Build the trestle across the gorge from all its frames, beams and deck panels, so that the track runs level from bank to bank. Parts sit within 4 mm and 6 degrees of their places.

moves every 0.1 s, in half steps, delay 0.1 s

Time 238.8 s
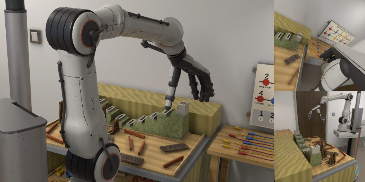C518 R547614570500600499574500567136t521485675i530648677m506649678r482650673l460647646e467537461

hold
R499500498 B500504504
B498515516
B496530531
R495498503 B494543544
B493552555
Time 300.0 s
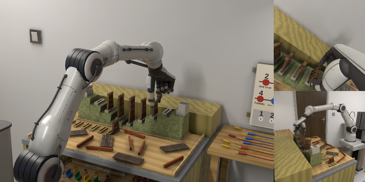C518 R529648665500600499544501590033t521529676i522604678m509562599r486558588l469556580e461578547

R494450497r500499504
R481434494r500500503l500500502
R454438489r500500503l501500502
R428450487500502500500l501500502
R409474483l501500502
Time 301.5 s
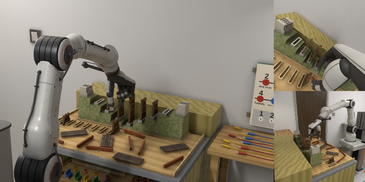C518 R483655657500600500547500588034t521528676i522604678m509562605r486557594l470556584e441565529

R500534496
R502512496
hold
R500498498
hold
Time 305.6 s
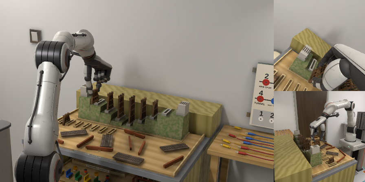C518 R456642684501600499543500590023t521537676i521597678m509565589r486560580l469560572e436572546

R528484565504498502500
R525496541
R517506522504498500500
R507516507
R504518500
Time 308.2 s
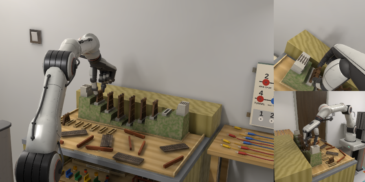C518 R460649697501600501543499590023t521537676i521597678m509565589r486560580l469560572e439582561

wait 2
Rt500510498i501490498
R500496498t501500500i500499500
Rt500499500i500501500
Rt500499500i500501500
Rt500498500i500502500
Rt500498500i500502500
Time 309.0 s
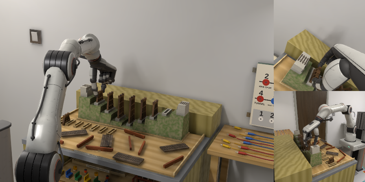C518 R460649697501600501543499590026t521535676i521599678m509565589r486560580l469560572e439582561

Rt500494500i500505500m500498506r500500504l501497503
Rm500497510r500498505l500498504
Rm500497511r500496506l501497508
R502490496m499500509r500498508l500499505
R502478496m499501506
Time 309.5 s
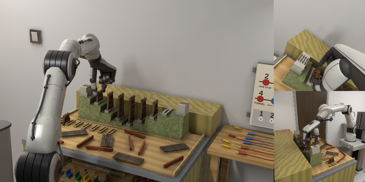C518 R460649697501600501543499590033t521529676i521604678m509561598r486558585l469557577e439582561

R497458494m500500503r500501505l501500502
R489440491m500500502r500500503l501500502
R468436482500498500500m500500502r500500503l501500502
R444448472498496500500l500500503
R427474464498496500500
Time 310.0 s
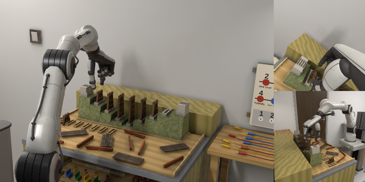C518 R457637696501600501543499590034t521528676i521605678m509561605r486557593l470556582e437581559

R415496460498496500500l500499502
R412512458498496500500
R413522460498496500500
R421540463498496502500
R434560468498496502500
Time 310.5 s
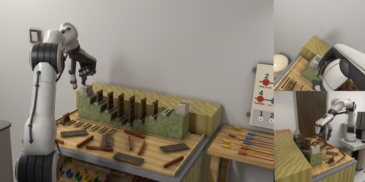C518 R434637686501600500540500592034t521528676i521605678m509561605r486557594l469555585e430573549

R453580476
R468588484
R480590488500498502500
R491580493
R499558494
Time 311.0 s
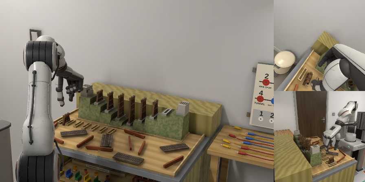C518 R422659680500600499537500593034t521528676i521605678m509561605r486557594l469555585e427572547

R500536496
R502518498
hold
R502498498
hold
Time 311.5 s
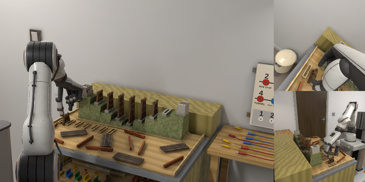C518 R422669680500600499537501593034t521528676i521605678m509561605r486557594l469555585e426573549

hold
R500504498
R500514498
R500522496
R500522496t500501500i500499500
R500516498t500505500i500495500
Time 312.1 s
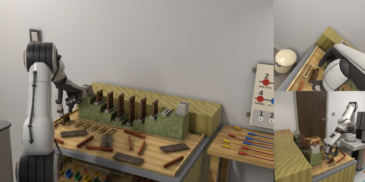C518 R421671680500600499537501593034t521528676i521605678m509561605r486557594l469555585e426574549

R502506498
R502502498i500495500
Rt500503500i500495500
Rt500503500i500495500
Rt501503500i500494500
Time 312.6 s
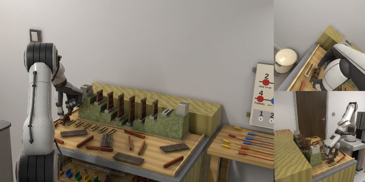C518 R421674680500600500537501593026t521533676i522599678m509561605r486557594l469555585e426574550

Rt501501500i500497499
Rt501508498i501490497m500500497r500500497l501501498
Rt501516496i502484495m500499495r500500496l501501496
R502492496t501520495i502482495m500500495r500500496
R502484496i502483496m500500495r500500496l501501496
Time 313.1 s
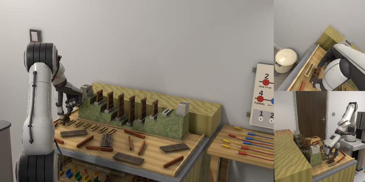C518 R421674680500600500537500593023t522534676i522595677m509561602r486557591l470556583e426574550

R502476498m500500495r500500496l501501497
R500472498i502482496m500500496r500500496l501501497
R500478498m500500496r500501496l500501497
Rm500500496r499501496l500500497
Rm500500496r499501496l500501497
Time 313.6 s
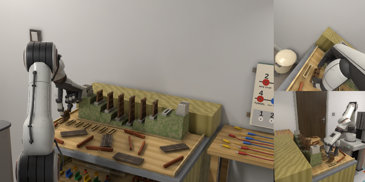C518 R421669680500600500537500593022t521536676i521596678m509561595r486558585l470558577e426573549

hold
Rm500502498r500501497l500501497
R509494495
R521492489m500502498r500502498
R542488481500502500500
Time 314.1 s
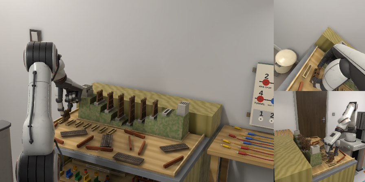C518 R422669680500600500537500593023t521536676i521596678m509563590r486559580l469559573e426573548

R563484474
R581478468
R590476463
R596474462500502500500
R598472462
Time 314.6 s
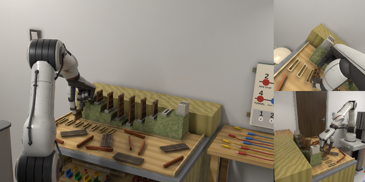C518 R440665673500600500538500593023t521536676i521596678m509564589r486560579l469559572e432569541

R596474462
R596476462498502498500
R598476462
R596474462
R596472462500502500500
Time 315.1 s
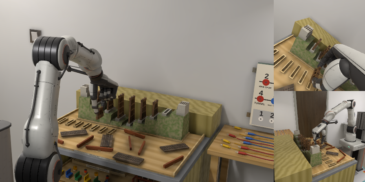C518 R466658663500600499539501592023t521536676i521596678m509564589r486560579l469559572e438566533

R596474462
R596474462500502498500
R598474462500502498500
R596474462
R598476462
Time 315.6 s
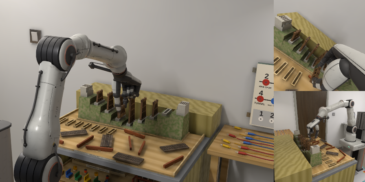C518 R492652654500600500540500592023t521536676i521596678m509564589r486560579l469559572e443565528

R596474462500502498500
R596474462
R597472466500502500500
R598474476500502500500t500518496i503481495r499501500
R593472501
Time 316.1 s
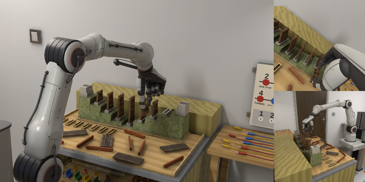C518 R519645644499600500541501591023t521536676i521596678m509564589r486560579l469559572e451566529

R586472528500504498500
R567476554
R548482567500502500500
R527494555
R514506535
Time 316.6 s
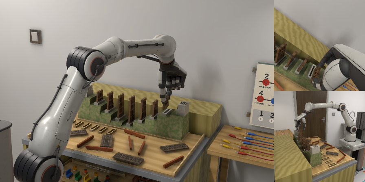C518 R540639653498600499543502590023t520535676i521596678m509564589r485561580l469559572e465577542

R506514513
R500518504
R498516500
R498514498
hold
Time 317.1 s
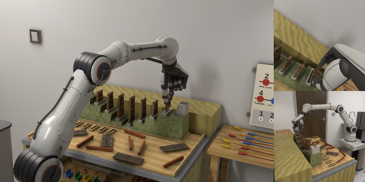C518 R542643658499600499543501590023t520535676i521596678m509564589r485561580l469559572e468580546

R500500498
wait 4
R498498498
Rt503518496
R498498498
hold
